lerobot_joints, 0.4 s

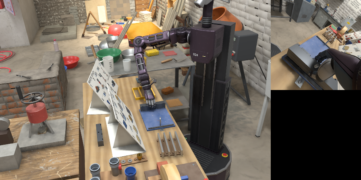R joints 70 66 -122 104 84 -13 -21, 362 -230 52, -9 -2 -100, 57 82 -6, 28, tips 15 22 104, 21 63 106, 4 62 105, -10 56 102, -23 59 91. Torso joints 763. Base. Camera 1607 711 1031, -66 -58 -48, -63 77 -6
{"j1.pos": 70.3, "j2.pos": 66.0, "j3.pos": -122.5, "j4.pos": 104.4, "j5.pos": 83.8, "j6.pos": -12.7, "j7.pos": -21.0, "grip.pos": 34, "thumb_x.pos": 15.4, "thumb_y.pos": 22.1, "thumb_z.pos": 103.9, "index_x.pos": 20.6, "index_y.pos": 62.8, "index_z.pos": 105.9, "middle_x.pos": 3.9, "middle_y.pos": 62.1, "middle_z.pos": 105.1, "ring_x.pos": -10.2, "ring_y.pos": 55.6, "ring_z.pos": 101.6, "little_x.pos": -22.6, "little_y.pos": 59.2, "little_z.pos": 91.2, "t1.pos": 763.1, "forward.pos": 0.0, "left.pos": 0.0, "turn_left.pos": 0.0}

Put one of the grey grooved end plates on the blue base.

{"j1.pos": 68.0, "j2.pos": 66.7, "j3.pos": -119.2, "j4.pos": 104.5, "j5.pos": 84.0, "j6.pos": -14.0, "j7.pos": -22.0, "grip.pos": 16, "thumb_x.pos": 18.6, "thumb_y.pos": 62.7, "thumb_z.pos": 80.1, "index_x.pos": 17.3, "index_y.pos": 34.7, "index_z.pos": 95.1, "middle_x.pos": 4.2, "middle_y.pos": 49.9, "middle_z.pos": 100.9, "ring_x.pos": -9.7, "ring_y.pos": 50.1, "ring_z.pos": 99.8, "little_x.pos": -22.4, "little_y.pos": 56.9, "little_z.pos": 91.0, "t1.pos": 762.4, "forward.pos": 0.3, "left.pos": 0.1, "turn_left.pos": 0.0}
